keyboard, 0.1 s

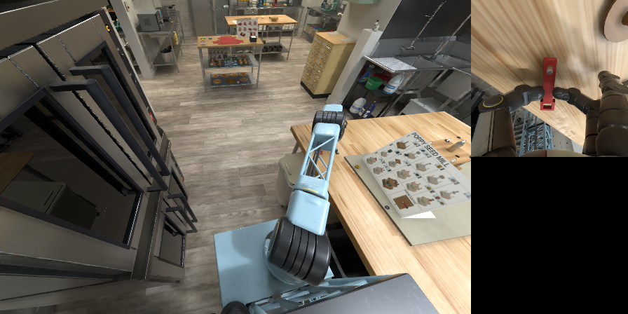R 638 865 802, 0 96 -29, 93 -11 -36, 12, tips 0 -21 158, 30 99 175, 0 15 160, -30 108 171. Base. Camera 1791, 0 77 64, 100 0 0

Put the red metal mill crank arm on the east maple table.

> x12
